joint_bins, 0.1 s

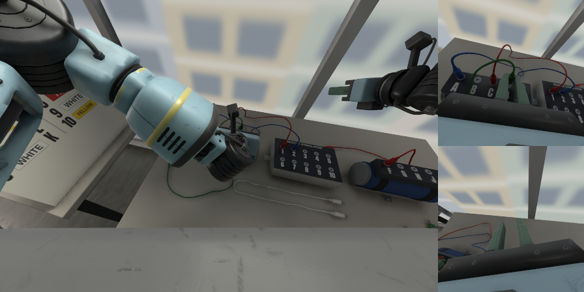R joints 147 76 -117 124 -128 50 59, 564 -350 1054, 82 8 -57, 9 -100 -1, 25. L joints 137 -2 -124 115 32 -72 -54, 508 -72 949, 83 -25 -50, -28 -96 1, 12. Torso joints 408. Base. Head 0 54. Camera 186 0 1304, 59 0 -81, 0 -100 0

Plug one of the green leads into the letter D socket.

128 128 128 128 128 128 128 58 127 128 127 127 127 128 128 0 128 128 128 128 128 128
